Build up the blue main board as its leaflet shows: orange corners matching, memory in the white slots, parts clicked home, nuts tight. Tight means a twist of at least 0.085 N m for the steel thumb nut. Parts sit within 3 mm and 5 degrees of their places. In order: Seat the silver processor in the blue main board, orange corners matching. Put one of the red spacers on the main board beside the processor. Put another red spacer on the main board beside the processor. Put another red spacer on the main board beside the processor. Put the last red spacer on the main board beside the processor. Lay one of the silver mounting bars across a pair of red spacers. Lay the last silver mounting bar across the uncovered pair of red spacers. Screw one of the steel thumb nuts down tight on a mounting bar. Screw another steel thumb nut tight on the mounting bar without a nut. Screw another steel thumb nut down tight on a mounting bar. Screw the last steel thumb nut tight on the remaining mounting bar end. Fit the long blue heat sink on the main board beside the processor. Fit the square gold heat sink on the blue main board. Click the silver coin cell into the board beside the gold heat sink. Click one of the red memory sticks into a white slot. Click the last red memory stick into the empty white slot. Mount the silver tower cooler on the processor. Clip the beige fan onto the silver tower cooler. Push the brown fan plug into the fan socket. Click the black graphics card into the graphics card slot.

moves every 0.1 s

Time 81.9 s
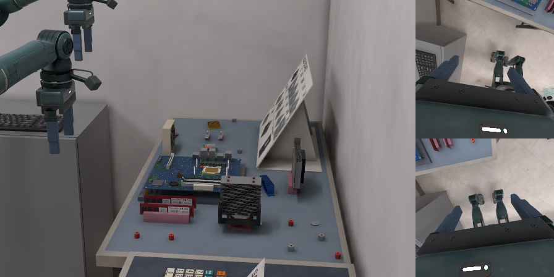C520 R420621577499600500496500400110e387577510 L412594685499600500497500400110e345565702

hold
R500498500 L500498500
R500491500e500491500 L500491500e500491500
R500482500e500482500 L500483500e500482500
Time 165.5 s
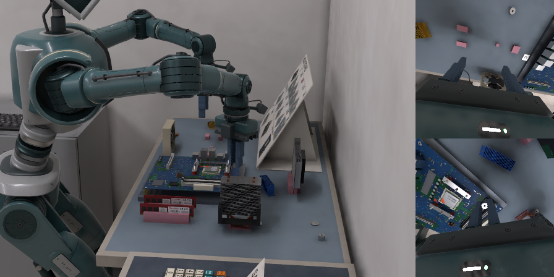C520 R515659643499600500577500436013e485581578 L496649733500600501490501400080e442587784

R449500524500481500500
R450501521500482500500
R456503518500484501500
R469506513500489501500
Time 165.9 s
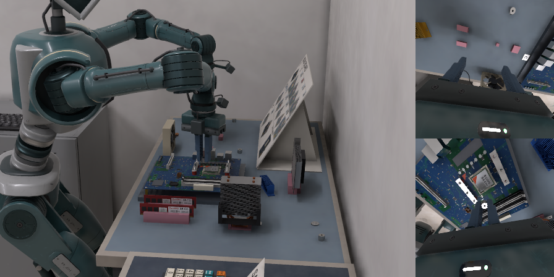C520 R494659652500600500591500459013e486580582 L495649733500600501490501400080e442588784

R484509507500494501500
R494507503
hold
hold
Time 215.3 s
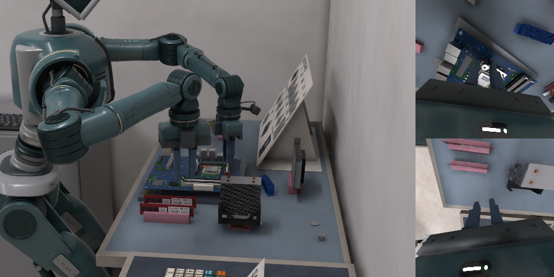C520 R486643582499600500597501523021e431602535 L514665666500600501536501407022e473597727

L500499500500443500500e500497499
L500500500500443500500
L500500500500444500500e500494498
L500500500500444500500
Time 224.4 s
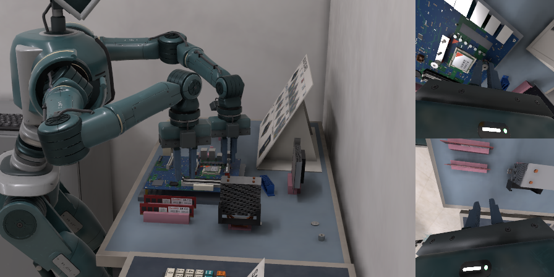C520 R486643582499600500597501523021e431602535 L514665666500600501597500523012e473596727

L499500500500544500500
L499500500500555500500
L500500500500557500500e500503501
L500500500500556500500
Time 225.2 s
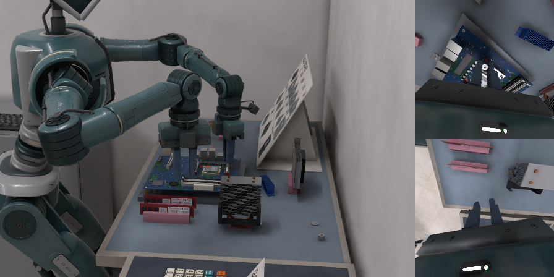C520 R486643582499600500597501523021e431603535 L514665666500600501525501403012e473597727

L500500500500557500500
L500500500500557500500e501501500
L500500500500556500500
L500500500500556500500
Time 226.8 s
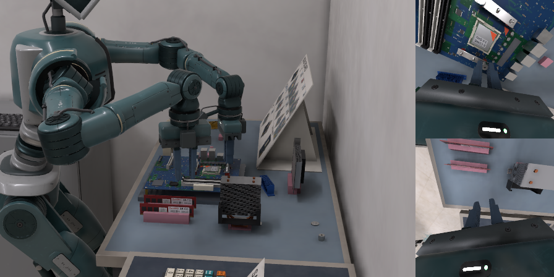C520 R486643582499600500597501523021e431602535 L514665666500600501494499600012e473600728

L499500500500556500500
L499500500500557501504e500500500
L499500500500553501500
L499500500500533500500
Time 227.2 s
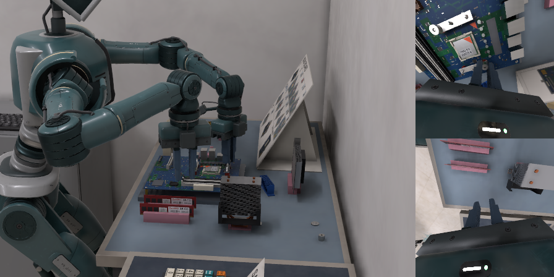C520 R486643582499600500597501523021e431603535 L514665666500600501568499573012e473600728

L499500500500513500500
hold
hold
hold
hold
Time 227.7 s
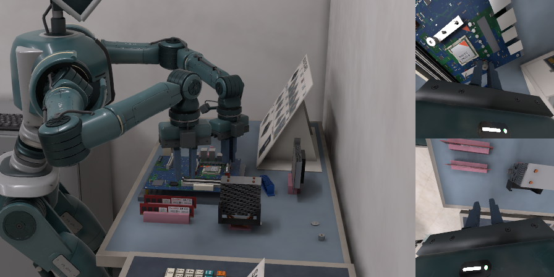C520 R486643582499600500597501523021e431603535 L514665666500600501576499565012e473601728

L499500500500499500510
hold
L500500501
hold
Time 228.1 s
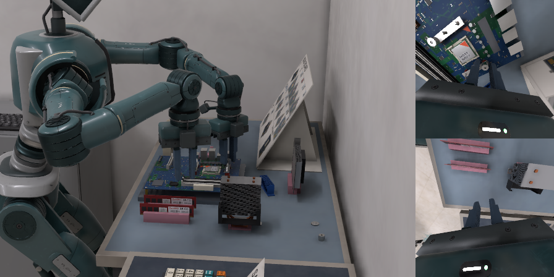C520 R486643582499600500597501523021e431603535 L514665666500600501576499565022e473601728

L500500500500487500500
L500500500500465500500
L500500500500450500500e500497499
L500500500500445500500
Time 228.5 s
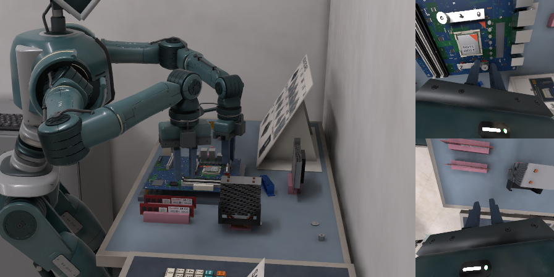C520 R486643582499600500597501523021e431603535 L514665666500600501532499595022e473600728

L500500500500443500500
L500501500500444500500e500501500
L501500500500444500500
L500500500500444500500e500497500
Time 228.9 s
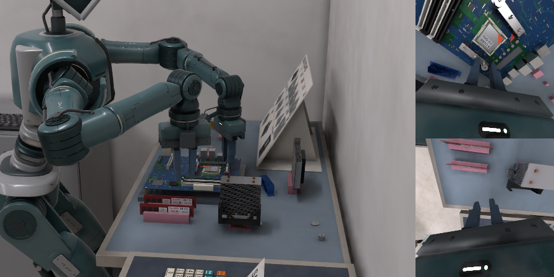C520 R486643582499600500597501523021e431603535 L514665666500600501451499587022e473600728

L500499500500443500500
L500499500500444500500
L500500500500444500500e500496500
L500501500500444500500
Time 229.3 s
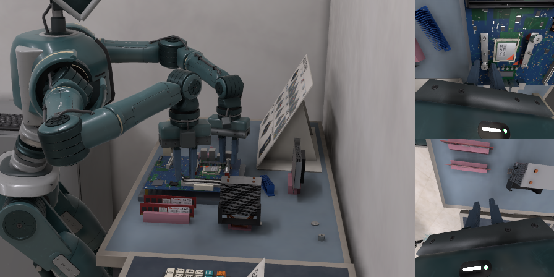C520 R486643582499600500597501523021e431603535 L514665666500600501403500524022e473599728

L500500500500443500500
L500500500500443500500
L500500500500444500500e500497500
L500500500500444500500
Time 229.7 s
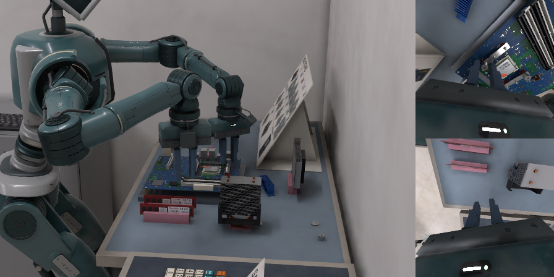C520 R486643582499600500597501523021e431603535 L514665666500600501418501443022e473599727

L500500500500444500500
L500500500500444500500e500498500
L500500500500443500500
L500500500500443500500e500497501
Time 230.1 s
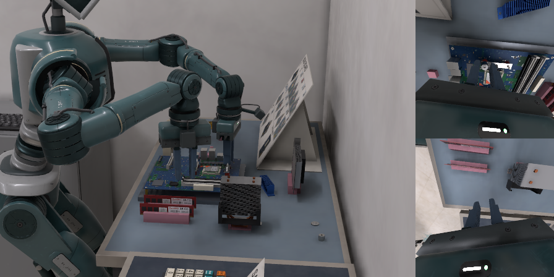C520 R486643582499600500597501523021e431602535 L514665666500600501486501401022e473598727

L500501500500444500500
Re501500500 L500500500500443500500e500496500
L500500500500444500500
L500499500500444500500
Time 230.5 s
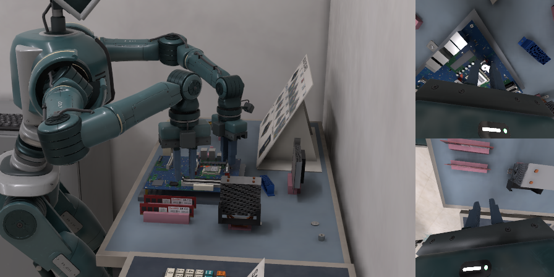C520 R486643582499600500597501523021e431602535 L514665666499600501564501423022e473597727

L500499500500444500500e500495499
L500500500500443500500
L500500499500443499500
L500500500500443499500
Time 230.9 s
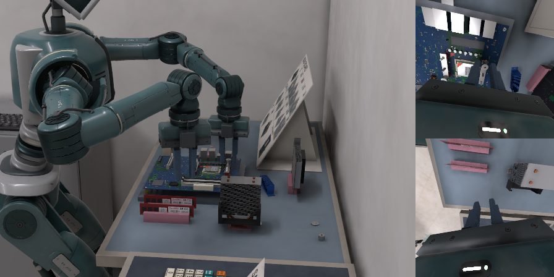C520 R486643582499600500597501523021e431602535 L514665666500600501600500495022e473596727

L500500500500456500500e500497499
L500500500500479500500
L500500500500494500500
hold
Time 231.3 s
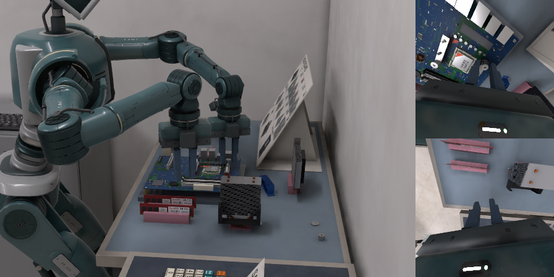C520 R486643582499600500597501523021e431602535 L514665666500600501597500525022e473595727

hold
L500500500500501500486
hold
hold
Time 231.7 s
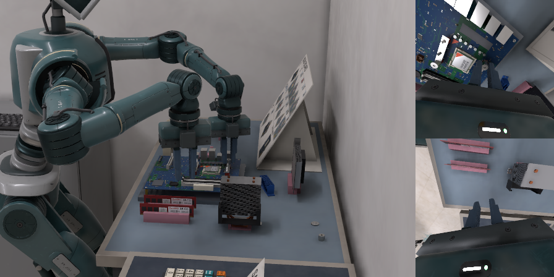C520 R486643582499600500597501523021e431602535 L514665666500600501597500525014e473595727

hold
hold
L499500500500500500495
L499500500500512500500
L499500500500534500500
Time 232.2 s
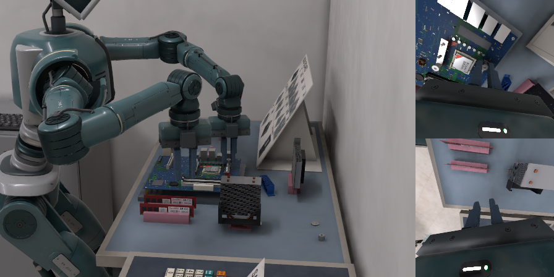C520 R486643582499600500597501523021e431602535 L514665666500600501599500511013e473595727

L499500500500550500500
L499500500500556500500e500502501
L499500500500556500500
L500500500500557500500
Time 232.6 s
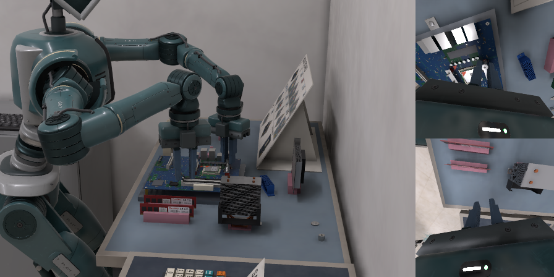C520 R486643582499600500597501523021e431602535 L514665666500600501577500436013e473597727

L500500500500556500500e500501500
L500500500500557500500
L499500500500557500500
L499500500500556500500e500500498
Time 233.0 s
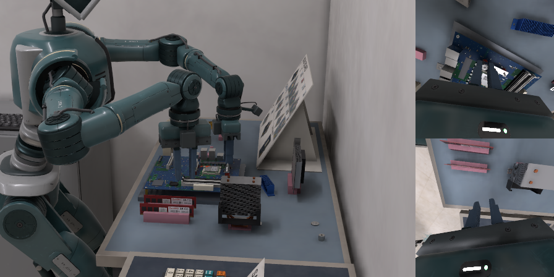C520 R486643582499600500597501523021e431602535 L514665666500600501504501400013e473598728

L499500500500557500500
L500500500500557500500
L500500500501556500500
L500500500501556500500e500501499
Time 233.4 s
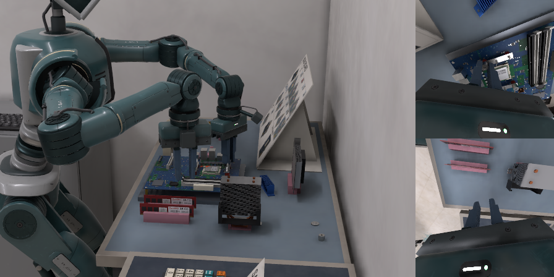C520 R486643582499600500597501523021e431602535 L514665666500600501429501430013e473599728

L500500500500557500500
L499500500500556500500
L499500500500555500500e500499501
L499500500500557500500
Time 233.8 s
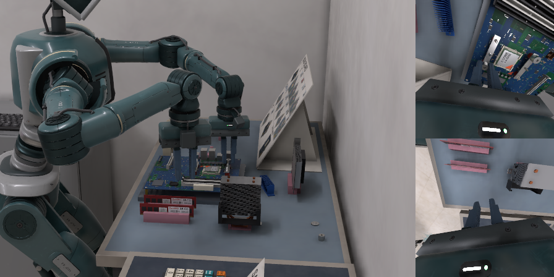C520 R486643582499600500597501523021e431602535 L514665666500600501400500505013e473599728

L499500500500557500500
L499500500500556500500
L499500500500556500500e501500498
L499500500500556500500
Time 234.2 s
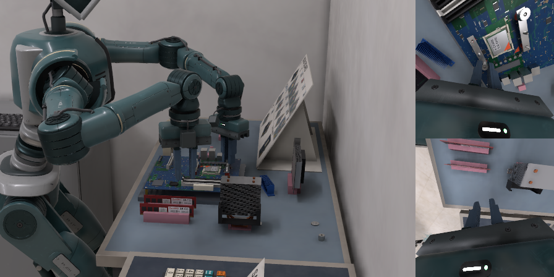C520 R487643582499600500597501523021e431602535 L514665666500600501436499577013e473600728

L499500500500557500500
L499500500500557500500
L499500500500556500500e501499498
L499500500500556500500
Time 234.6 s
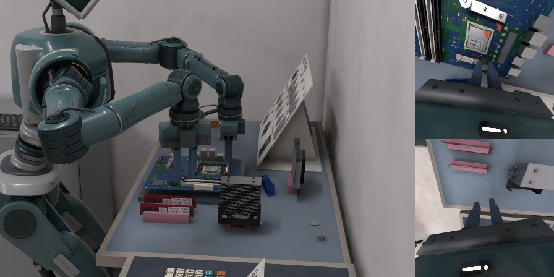C520 R486643582499600500597501523021e431602535 L514665666500600501514499599013e473600728

L499500500500557500500
L499500500500557500500
L499499500500543500500e501499499
L499499500500522500500
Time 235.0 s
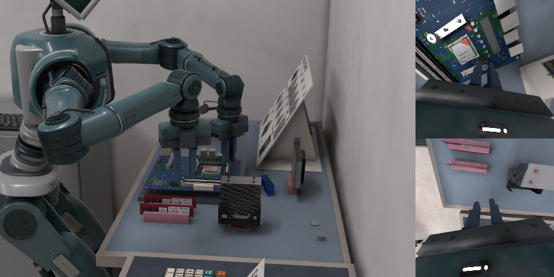C520 R486643582499600500597501523021e431602535 L514665666500600501574500567013e473601728

hold
hold
hold
L499500500500500500510
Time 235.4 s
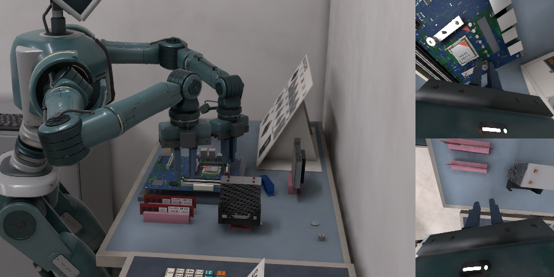C520 R486643582499600500597501523021e431603535 L514665666500600501576500565013e473601728

L499500500500500500509
hold
hold
L501500500500487500500
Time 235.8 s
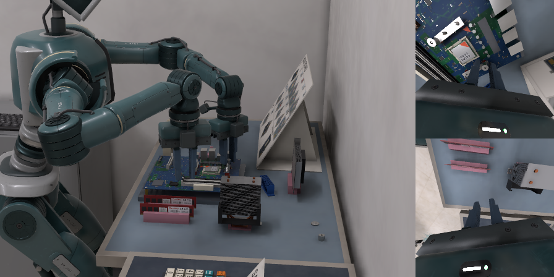C520 R486643582499600500597501523021e431603535 L514665666500600501575500567022e473601728

L501500500500465500500
L500500500500450500500e501498497
Re499499500 L500500500500445500500
L500500500500444500500
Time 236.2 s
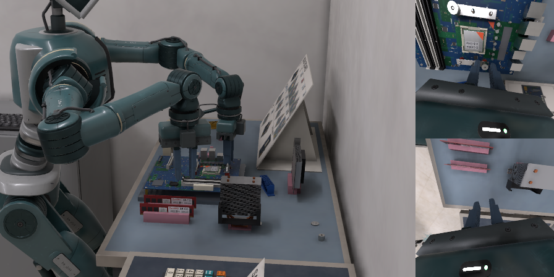C520 R486643582499600500597501523021e431602535 L514665666500600501512499599022e473600728

L500501500500443501500e500498499
L500499500500443500500
L500500500500444500500
L500500500500443500500
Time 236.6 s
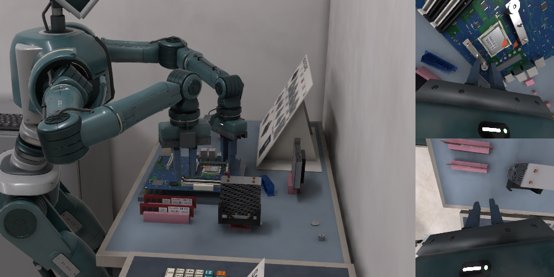C520 R486643582499600500597501523021e431602535 L514665666500600501434499575022e473600728

L500500500500443500500e501498498
L499500500500444500500
L500500500500445500500
L500500501500443500500e501497499
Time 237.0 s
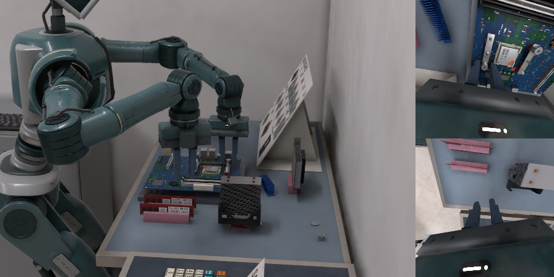C520 R486643582499600500597501523021e431602535 L514665666500600501400500502022e473600728

L500500500500444500500
L500499500500444500500
L500499499500444500500e500498499
L500501500500444500500
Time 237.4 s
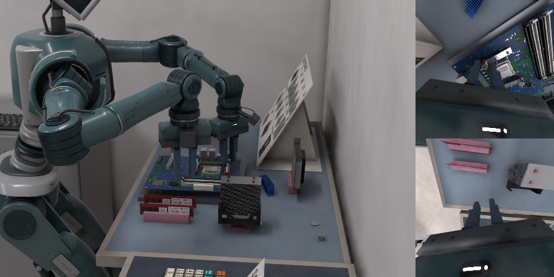C520 R486643582499600500597501523021e431603535 L514665666500600501431501428022e473599727

L500500500500443500500e500497500
L500500500499443500500
L500500500500443500500e500498501
L500501500500444500500
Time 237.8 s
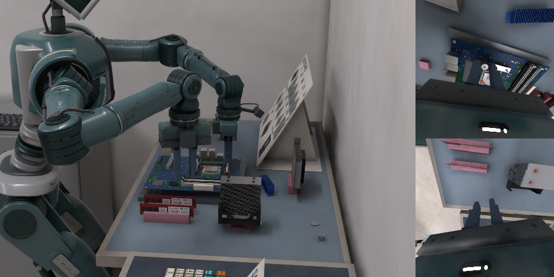C520 R486643582499600500597501523021e431602535 L514665666500600501506501400022e473598727

Re500501500 L500500500500443500500e500496499
L500500500500443500500
L500499500500444500500
L500499500500445500500e500496499
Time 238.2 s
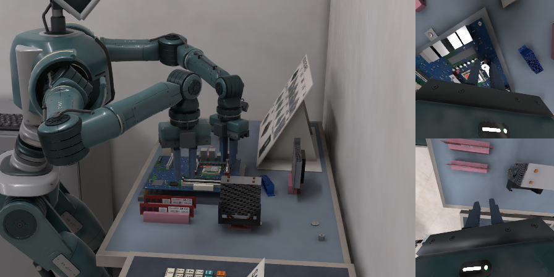C520 R486643582499600500597501523021e431603535 L514665666500600501578501438022e473597727

L500500500500443500500
L500500500500443500500
L500501500500443500500e499497501
L500500500500456500500
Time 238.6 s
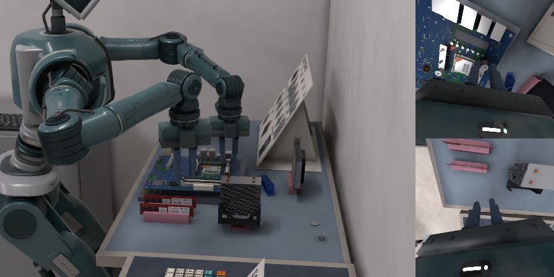C520 R486643582499600500597501523021e431602535 L514665666499600501599500514022e473596727

L500500499500479500500
L500500500500494500500
hold
hold
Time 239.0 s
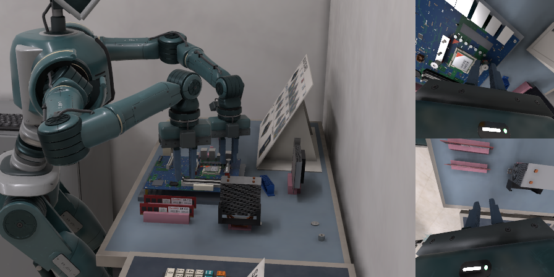C520 R486643582499600500597501523021e431602535 L514665666499600501597500525022e473596727

L500500500500500499486
hold
hold
hold
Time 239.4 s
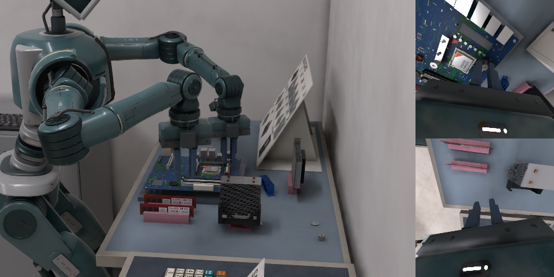C520 R486643582499600500597501523021e431602535 L514665666500600501597499525013e473595727

hold
L499499500500501501495
L499499500500513501500
L499500500500534500500
L499500500500550500500e500500500
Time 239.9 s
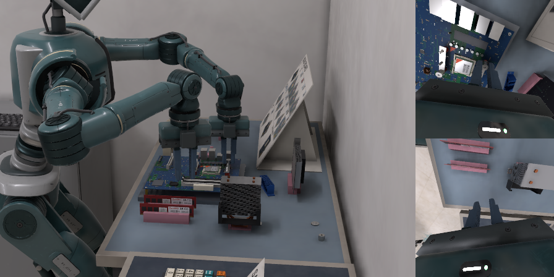C520 R486643582499600500597501523021e431602535 L514665666500600501600500493013e473596727

L499500500500556500500
L499500500500557500500
L499499500500557500500
L499499500500556501500e500500499
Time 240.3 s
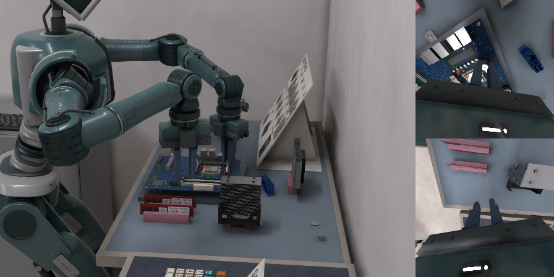C520 R486643582499600500597501523021e431603535 L514665666500600501561500421013e473597728

L500499500500556501500
L500499500500556500500
L500499500500557500500
L500499500500557500500e500501501
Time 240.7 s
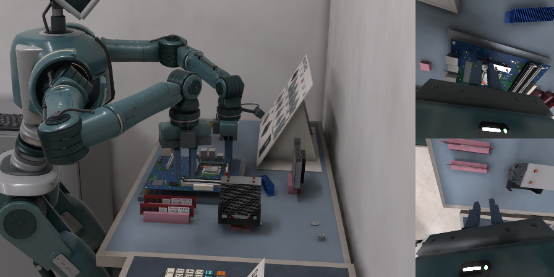C520 R486643582499600500597501523021e431602535 L514665666500600501484501401013e473598727

L500499500500557500500
L500499500500557500500
L500499500500557500500e500500500
L500499500500557500500
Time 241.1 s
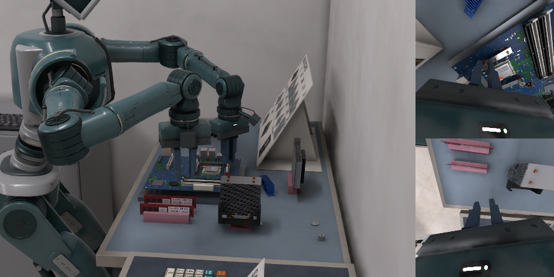C520 R486643582499600500597501523021e431602535 L514665666499600501416500445013e473599727

L500500500500557500500
L500500500500557500500e500499500
L499500500500557500500
L500500500500558500500
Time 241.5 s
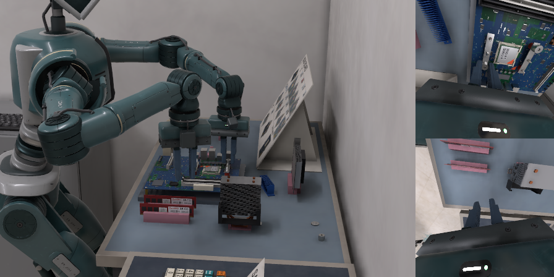C520 R486643582499600500597501523021e431602535 L514665666500600501403499525013e473599727

L499500500500557500500
L500500500500557500500e499500502
L500500500500556500500
L500500500500556500500
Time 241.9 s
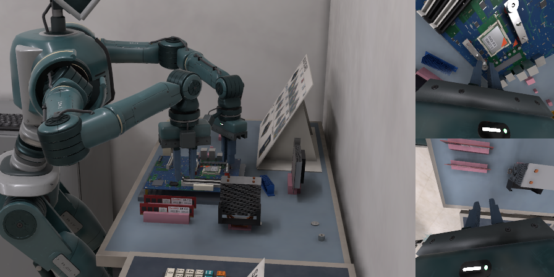C520 R486643582499600500597501523021e431603535 L514665666500600501454499589013e473600728

L500500500500557500500e500500500
L500500500500556500500
L500500500500556500500
L499500500500557500500e500499501
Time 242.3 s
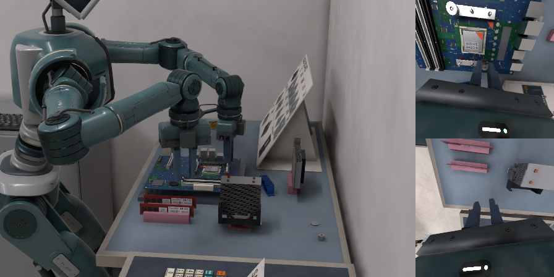C520 R486643582499600500597501523021e431602535 L514665666500600501534499594013e473601728

L500500500500557500500
L500500500500545500500
L500500500500523500500
hold
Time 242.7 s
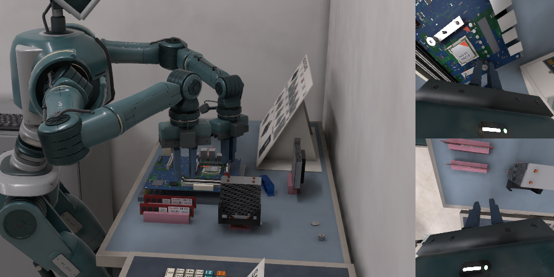C520 R486643582499600500597501523021e431603535 L514665666500600501575499566013e473601728

hold
L500498500
L500497499
L500496499
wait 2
R503494499500497500508 L500496500500501500510
R507490497501491500500 L500496500500501500508
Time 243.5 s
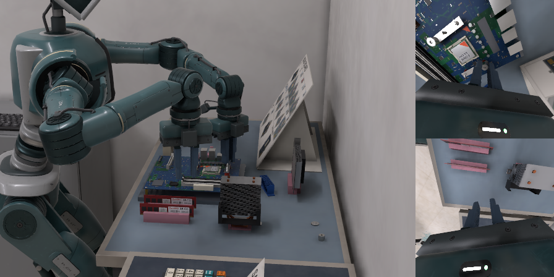C520 R487641582499600500597501526028e431602535 L514664666500600501576499565018e473601728

R516496493502479501500
R524504489503468501500 L499500500
R529509487503462502500 L500494500
R530510487503461502500 L499486503500499500500
